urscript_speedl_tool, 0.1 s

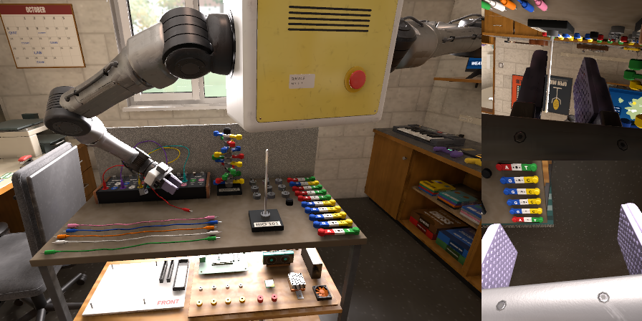R 446 57 1024, 0 100 0, 97 0 25, 94. L -255 427 845, 80 57 -19, 26 -6 96, 27. Camera 528, 0 36 93, 100 1 0

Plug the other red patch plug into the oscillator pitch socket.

speedl(in_tool([0.000, 0.000, 0.000, 0.00, 0.00, 0.00]), a=5) # right
rq_move(0) # right
speedl(in_tool([0.060, -0.001, 0.115, -0.07, -0.11, -0.08]), a=5) # left
rq_move(181) # left
